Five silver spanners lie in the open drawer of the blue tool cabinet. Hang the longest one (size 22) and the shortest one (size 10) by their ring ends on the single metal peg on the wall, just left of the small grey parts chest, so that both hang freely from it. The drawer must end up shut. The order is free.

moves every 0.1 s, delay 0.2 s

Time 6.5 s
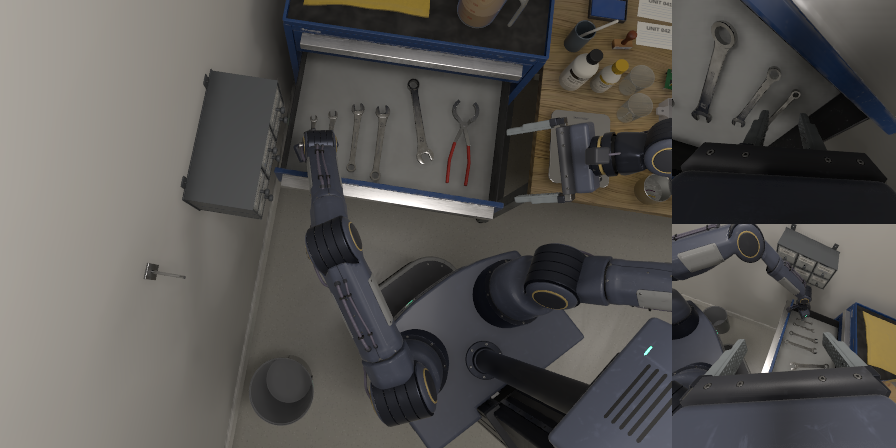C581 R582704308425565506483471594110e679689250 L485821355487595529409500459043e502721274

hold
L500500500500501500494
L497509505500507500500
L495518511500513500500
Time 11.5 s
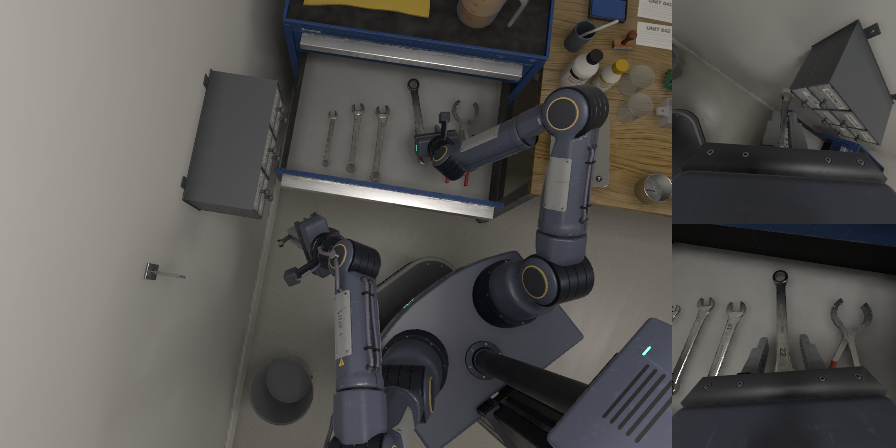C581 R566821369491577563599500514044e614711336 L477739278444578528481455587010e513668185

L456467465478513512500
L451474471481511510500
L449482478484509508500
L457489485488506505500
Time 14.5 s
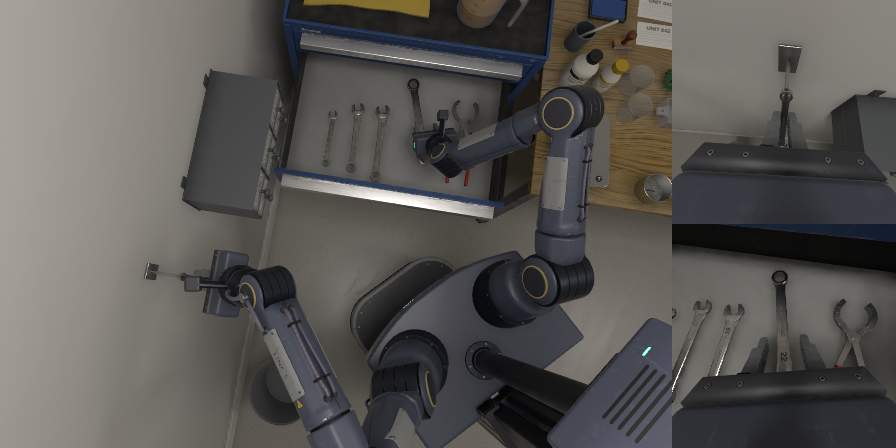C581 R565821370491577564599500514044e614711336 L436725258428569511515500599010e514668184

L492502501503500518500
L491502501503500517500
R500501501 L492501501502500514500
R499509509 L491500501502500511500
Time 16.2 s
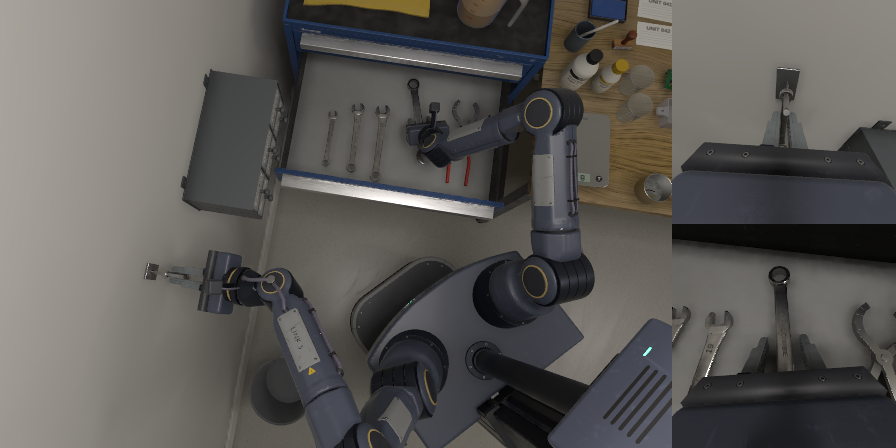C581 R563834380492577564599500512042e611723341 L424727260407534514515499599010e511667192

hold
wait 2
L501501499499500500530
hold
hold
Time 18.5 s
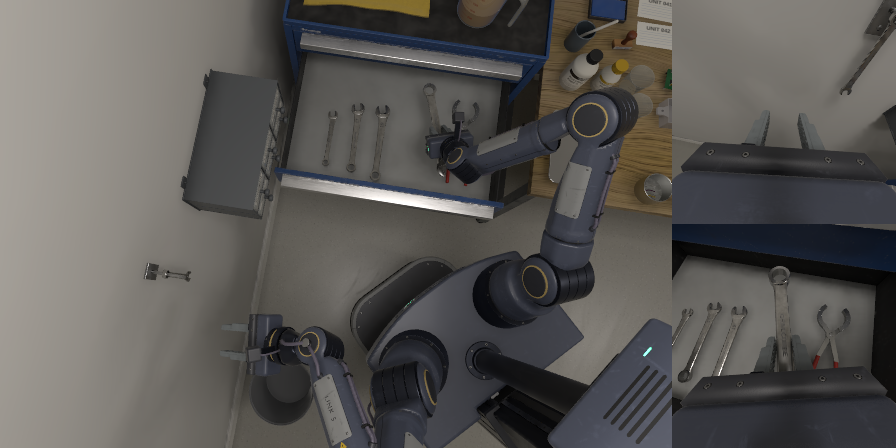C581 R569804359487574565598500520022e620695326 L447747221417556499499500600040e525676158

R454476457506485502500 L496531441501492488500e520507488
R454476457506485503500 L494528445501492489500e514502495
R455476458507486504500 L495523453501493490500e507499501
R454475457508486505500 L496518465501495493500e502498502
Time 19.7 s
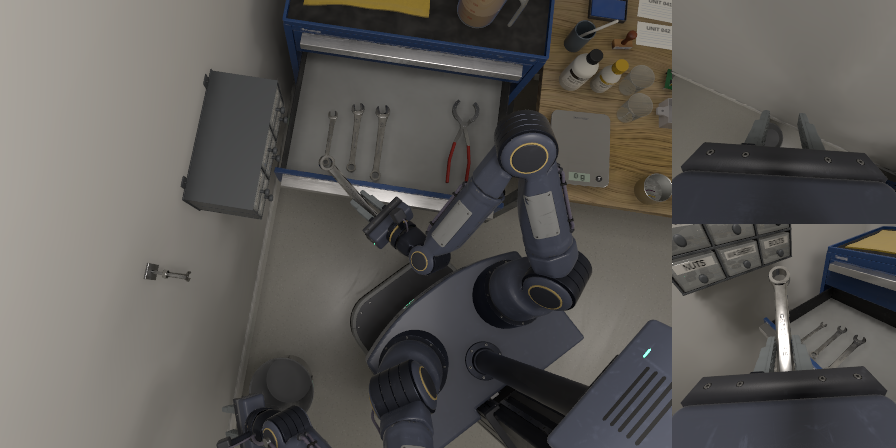C581 R512773306433540563569500573022e582693313 L444767183437577488481499598040e534678152

R455471455512485519500
R456471455512485521500
R457471455511485521500e469514473
R457471455510486521500e471514472
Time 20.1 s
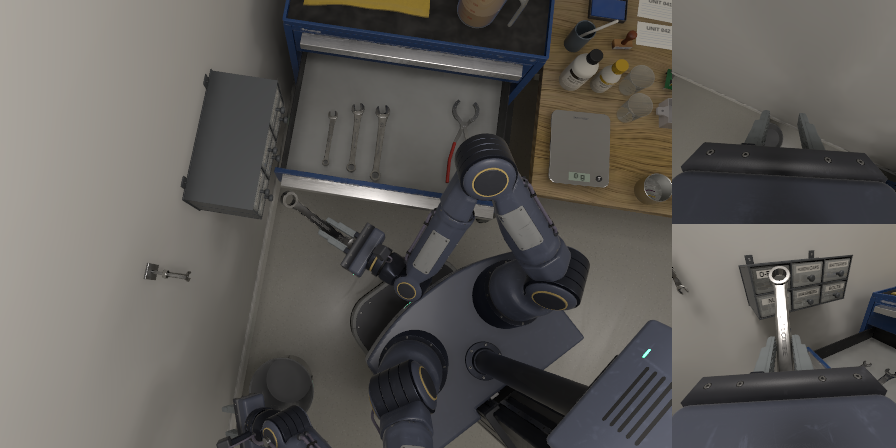C581 R490760285413506549549500587022e563699302 L444767183437577488481499598040e534678152

R455473458508486521500e473516474
R452476464506487519500e476519477
R450480471505488516500e479520480
R449484477504490513500e481522482
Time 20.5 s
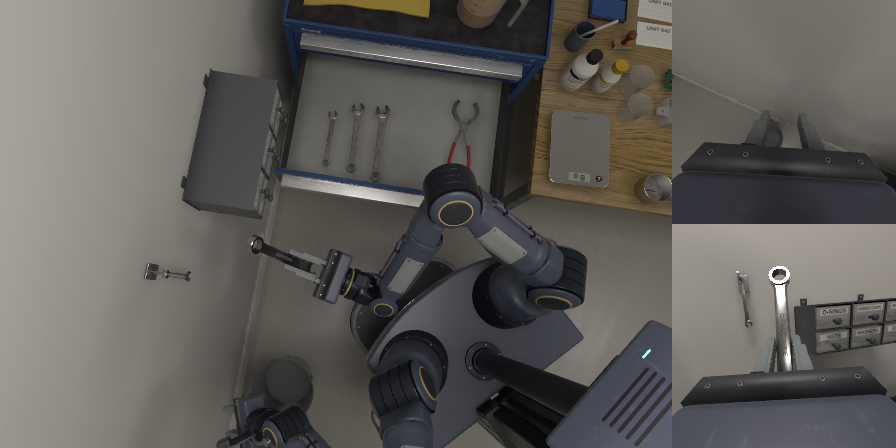C581 R473750268408476532532500595022e553704293 L444767183437577488481499598040e534678152

R456489485502492509500e485520486
R467493492501495505500
R480495498501497503500
hold
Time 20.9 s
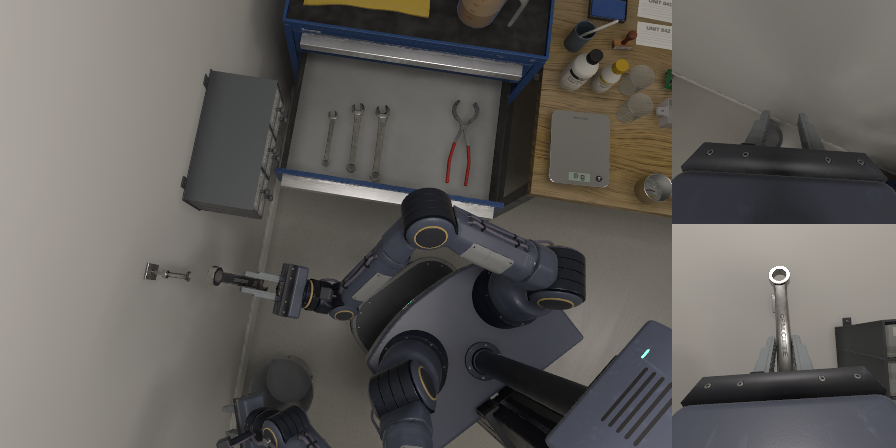C581 R450743257412456515517500599022e544715284 L444767183437577488481499598040e534679152

hold
R501498501
hold
hold
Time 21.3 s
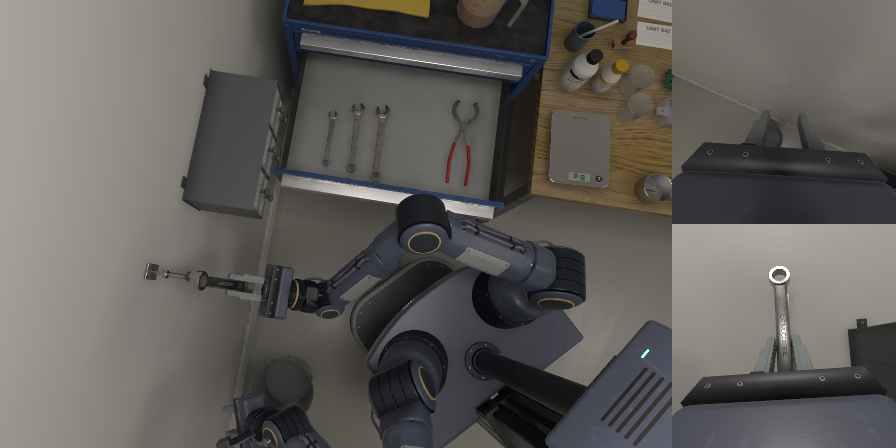C581 R447742256412454513515500599022e544716283 L444767183437577488481499598040e534679152

hold
R502498501
R503498501
L502498501
hold
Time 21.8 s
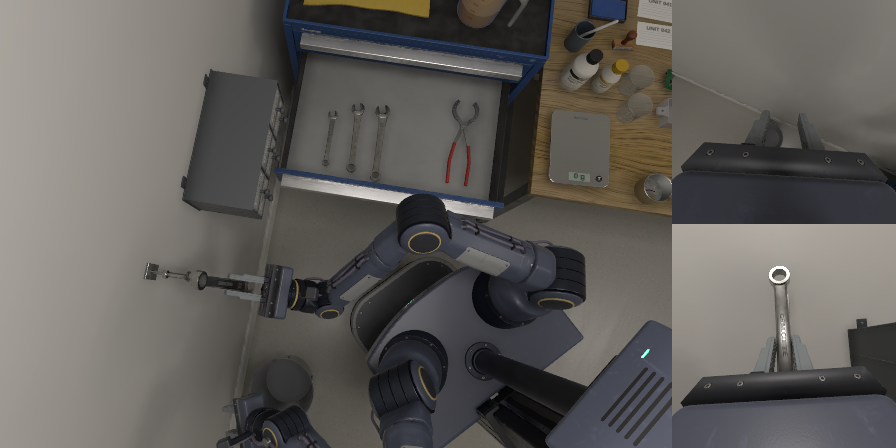C581 R447742256412454514515500599022e544715284 L444767183437577488481499598040e534679152

L501499500
hold
R500499500
R495500501
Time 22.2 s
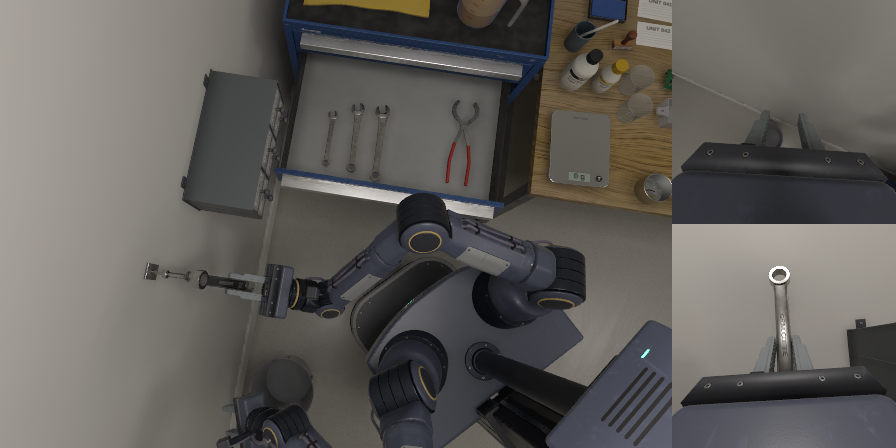C581 R447742257412454514515500599022e544715284 L444767184437577488481499598040e534678152

R489501502500500501500
R486501502
R486502502500500501500
R485501502500500503500
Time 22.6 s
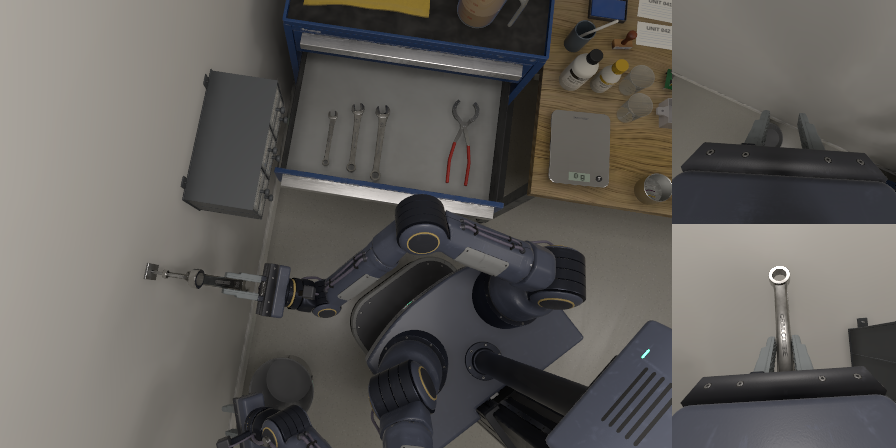C581 R443743257412454514515500599022e542718283 L444767184437577488481499598040e534679152

R483503503501500506500
R482503503501500508500
R483504503502500509500
R487505502502500508500
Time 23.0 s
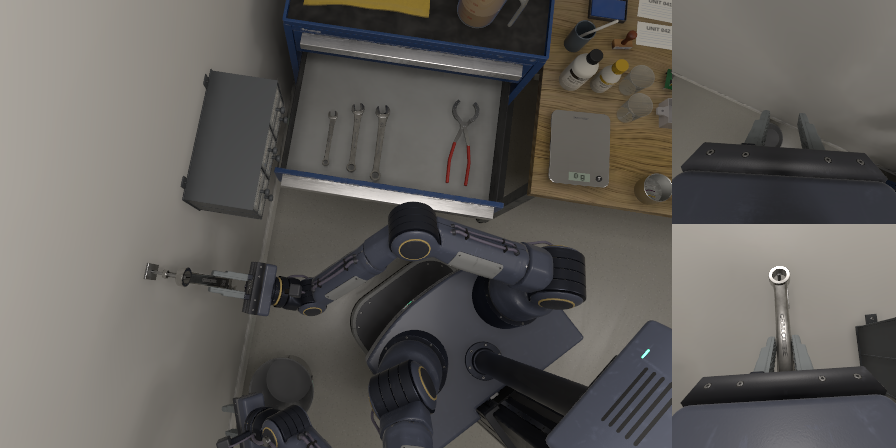C581 R436744258415448513516500599022e539727279 L444767184437577488481499598040e534679152

R490506501501499507500
R496502501
R500500500500500502500
hold
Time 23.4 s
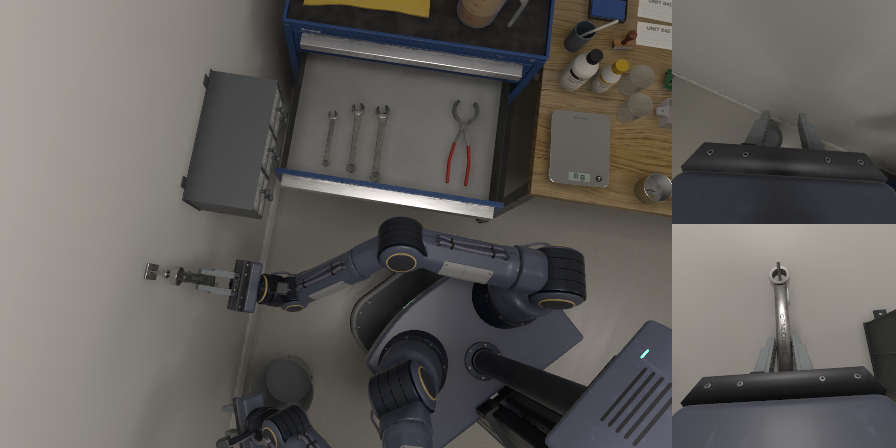C581 R429747259421439512515500599022e536738275 L444767184437577488481499598040e534679152

hold
R502498500500500500530
hold
hold
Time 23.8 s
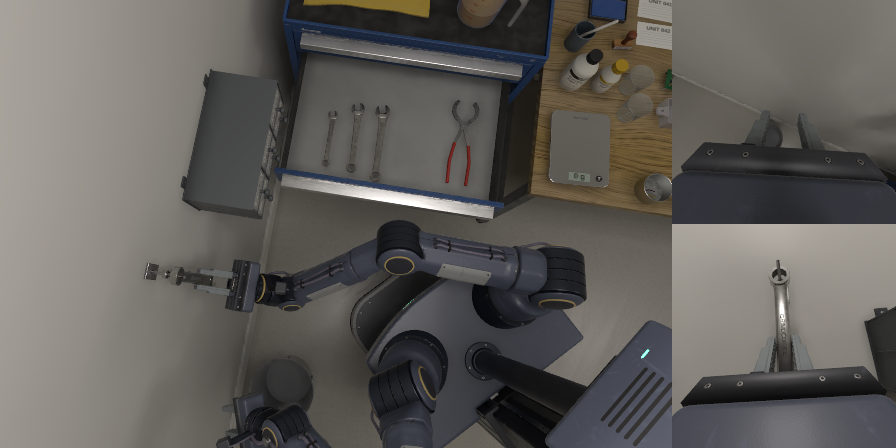C581 R430747259422439512515500599022e536738275 L444767184437577488481499598040e534679152

R501500500
R501500500
hold
R504499500
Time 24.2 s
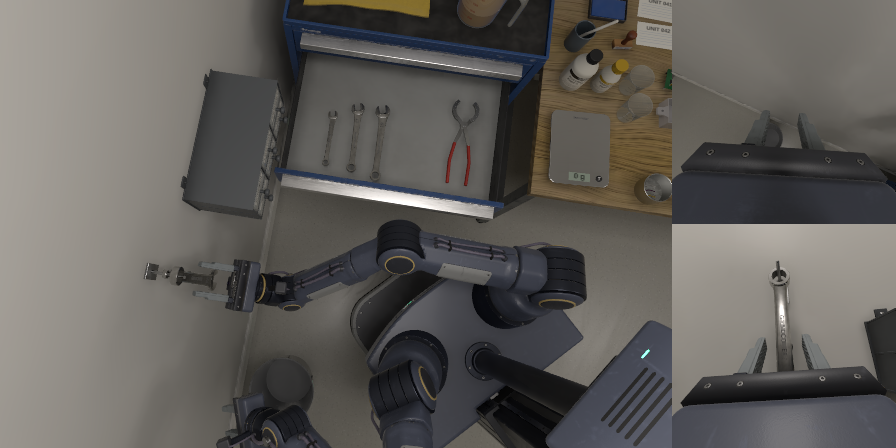C581 R430747259422439512515500599052e536738275 L444767184437577488481499598040e534679152

R515499498
R527500497500501499460
R540505500499503493460e510467516
R546512505497505486460
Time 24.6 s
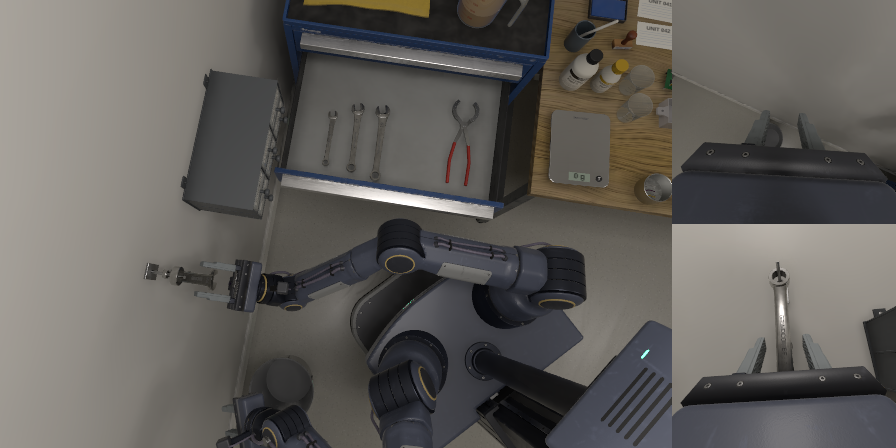C581 R433747259422439512515500599052e537734278 L444767184437577488481499598040e534678152

R540520513495507478500
R528526520493509472460
R521529523492510470464
R521530523491510470500e518474516
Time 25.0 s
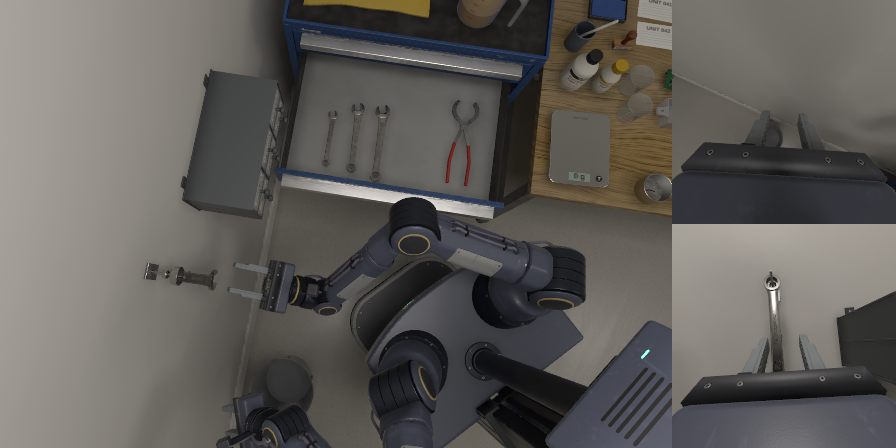C581 R448752261412456519521500598036e542722285 L444767184437577488481499598040e534679152

R522530523490510470500e518475514
R523530523489510471500e518478514
R525531523487510472500
R528533525486512472500
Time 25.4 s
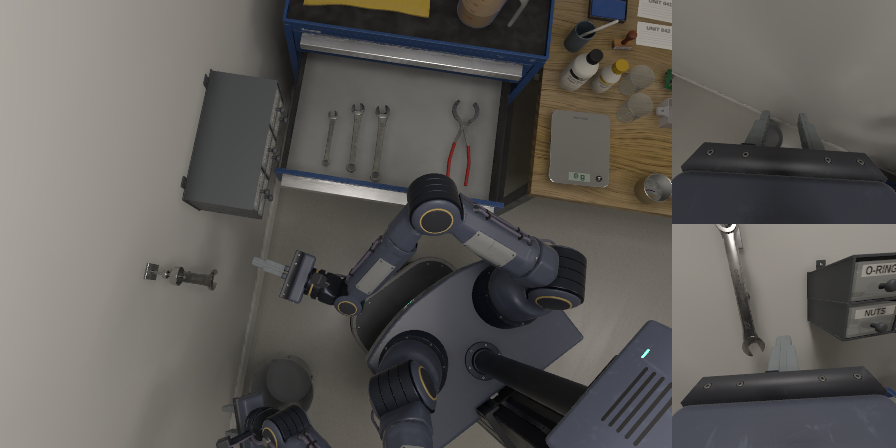C581 R458767272407506537537500593000e551709294 L444767184437577488481499598040e534678153

R533536528485513474500
R538541532485515475500
R541543535486517479500
R541542536487518484500
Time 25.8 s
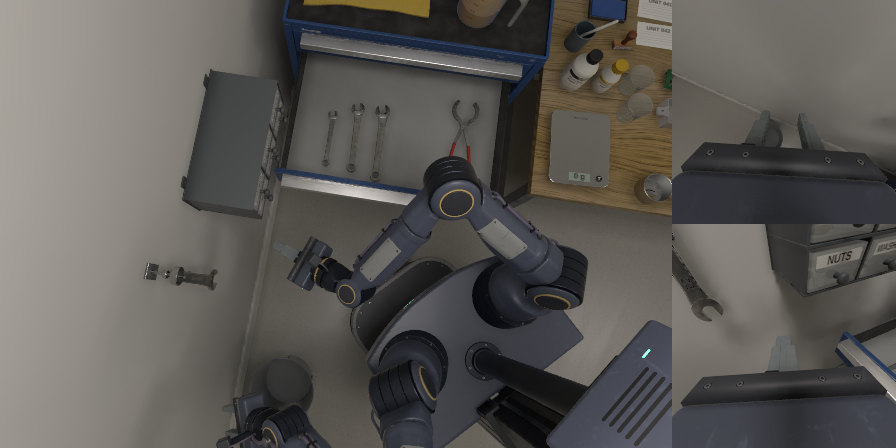C581 R470782284426549546553500585000e558705301 L444767184437577488481499598040e534678153

R541542536488518487500
R540541536489517489500
R533542534490513491500
R524541533492509493500
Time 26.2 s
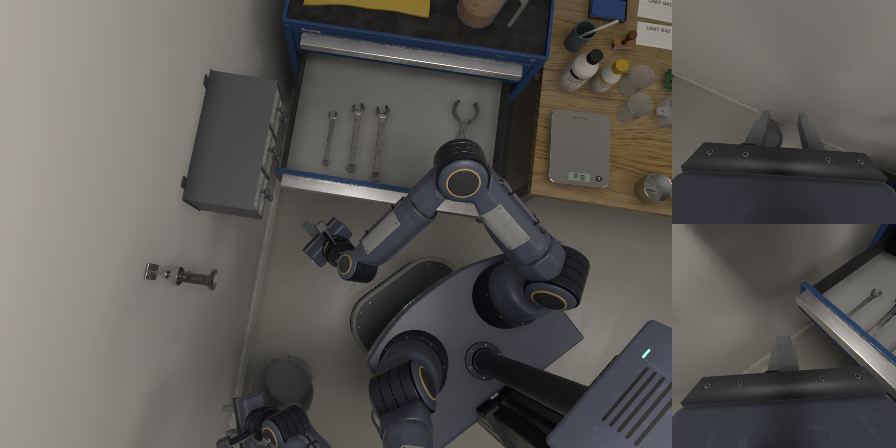C581 R487801299453572550573500568000e562710311 L444767184437577488481499598040e534678153

R514530530496505496500
R508518528
R506507529500502500500
R506501532500504501500
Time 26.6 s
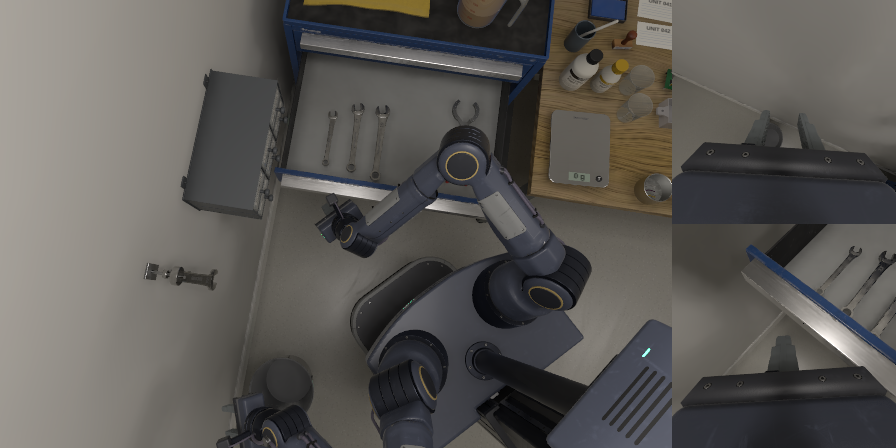C581 R495816313465581548580500560000e565717318 L444767184437577488481499598040e534678153

R507499542502506501500
R508499553503509501500
R509499556503510502500 L502499501
R509499556504510502500
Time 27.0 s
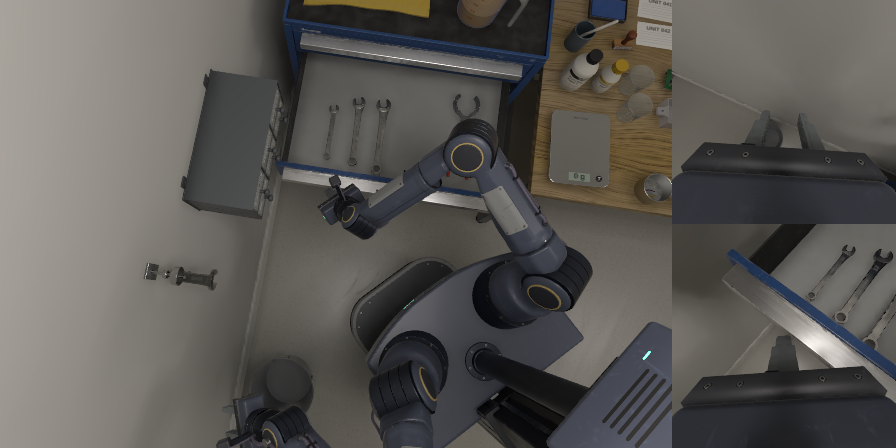C581 R498817327467580550584500555000e570718323 L444767183437577488481499598040e534678152

R508499556504510501500
R508499554503510501500
R508499554503510502500
R508498555504510502500
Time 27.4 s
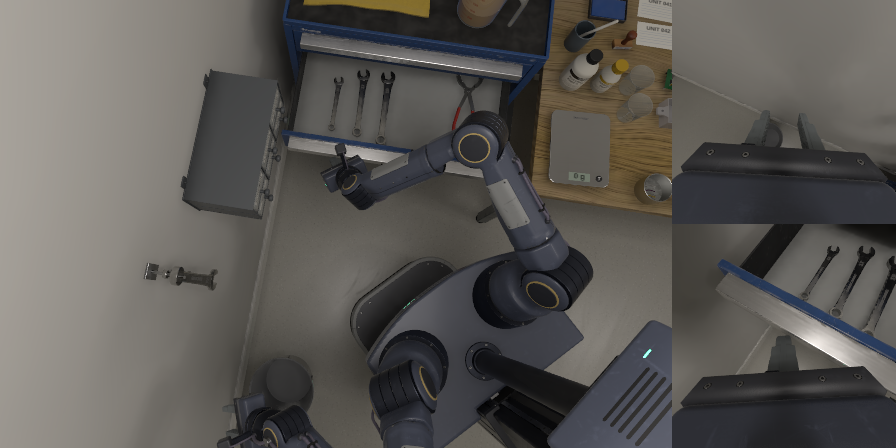C581 R501817350474578557591500542000e574720327 L444767183437577488481499598040e534678152

R508498555504509501500
R508498553504509501500
R508498553504510501500
R508498553504509501500
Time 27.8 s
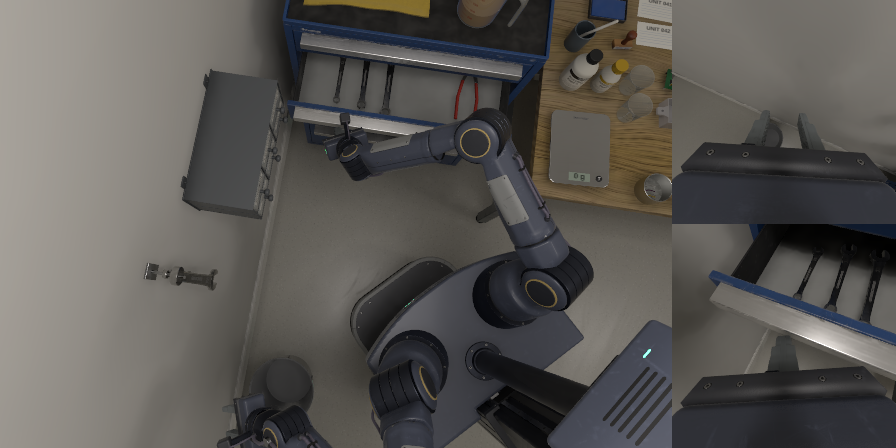C581 R503817369480575563595500531000e576724330 L444767183437577488481499598040e534678152

R507498552503509501500
R507498548503508501500
R505499537503506501500
R504499525502503501500
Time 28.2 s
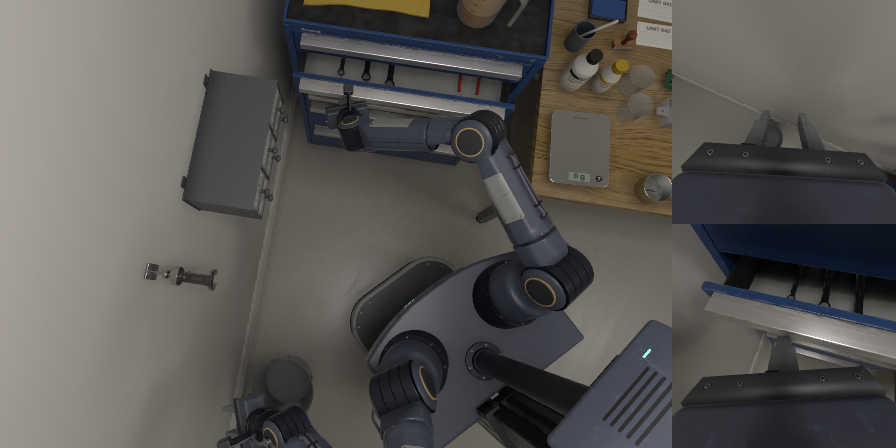C581 R507817393490572568599500515000e575734332 L444767183437577488481499598040e534678152

R503499517
R503498514501500500500 L501499500
R503498514
R503499512
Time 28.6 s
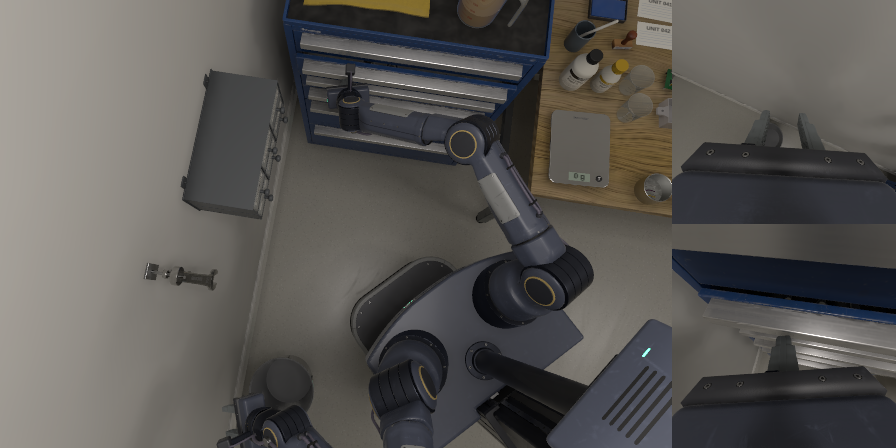C581 R508817404492571570599500511000e575739332 L444767183437577488481499598040e534678152

R502499507
hold
hold
R500497492 L501499500
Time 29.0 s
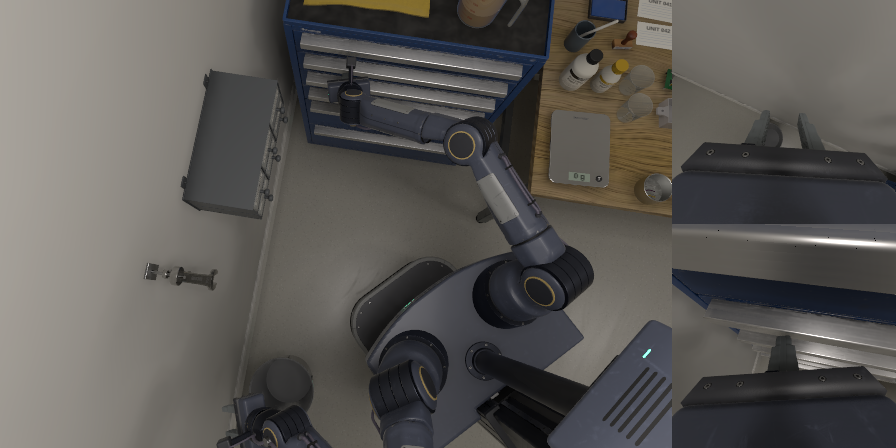C581 R508817407492571570599500511000e575741332 L444767183437577488481499598040e534678153

R497493478501500500540
R494488460499500500540
R493482450498500500540
R493478448497500500540
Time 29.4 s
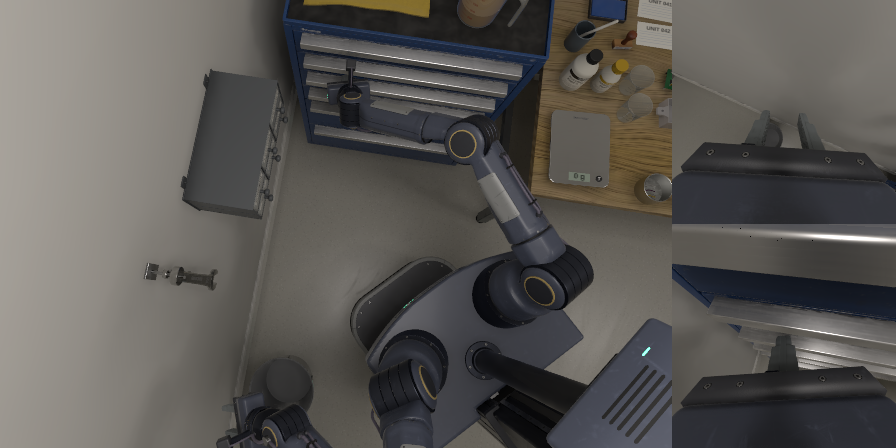C581 R508815401492571570599500511000e575734332 L444767184437577488481500598040e534678152

R493479452497500499540 L501499500
R495483462497500499540
R497489473498500500537
R499493486
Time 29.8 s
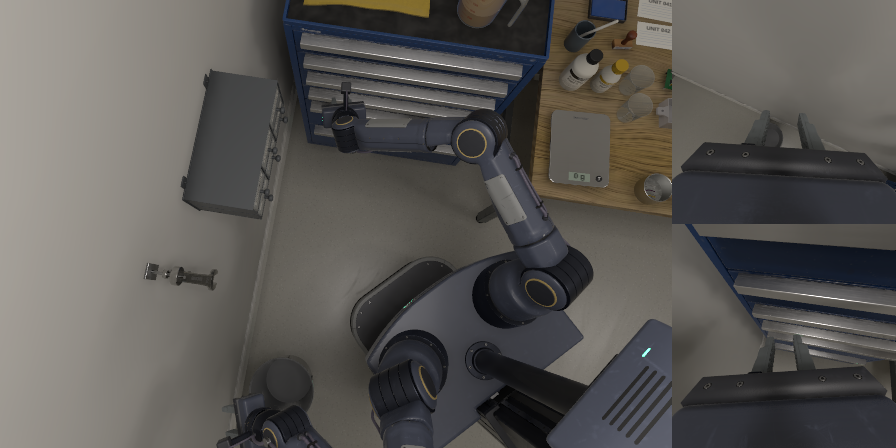C581 R504807381493573568599500511040e575723328 L444767184437577488481499598040e534678153

hold
R502499499
hold
hold
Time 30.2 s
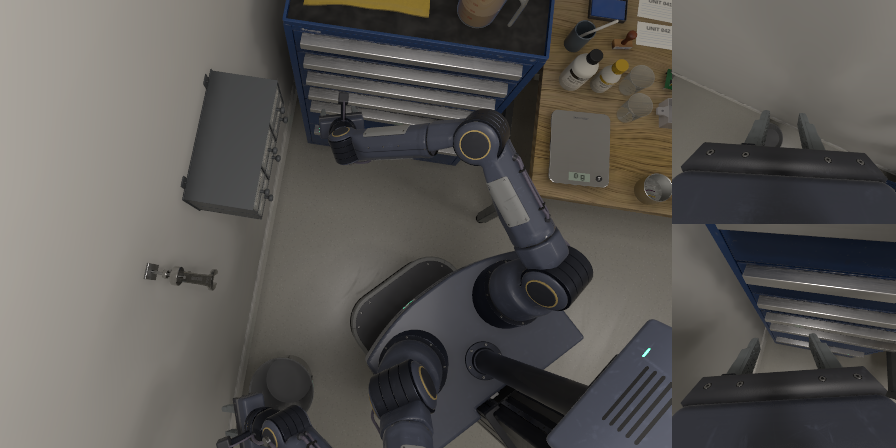C581 R504805376492574567599500511070e575721327 L444767184437577488481499598040e534678153

hold
hold
hold
hold
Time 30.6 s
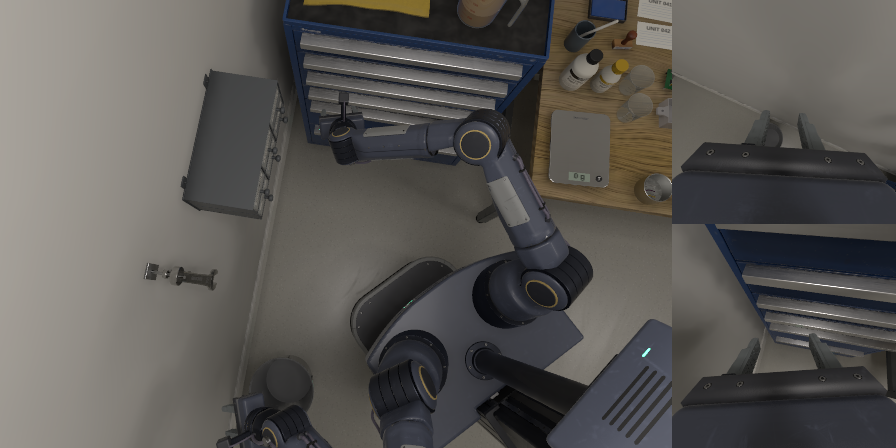C581 R504805376492574567599500511070e575721327 L444767184437577488481499598040e534678152

hold
hold
hold
hold
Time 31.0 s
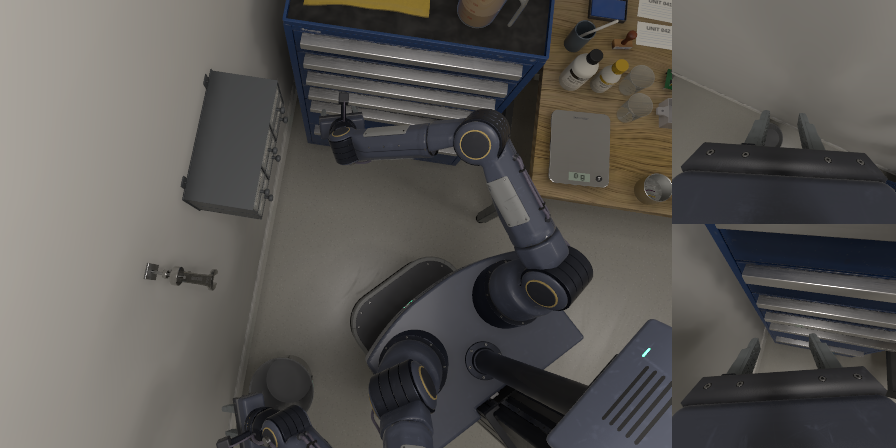C581 R504805376493574567599500511070e575721327 L444767184437577488481499598040e534678152

done
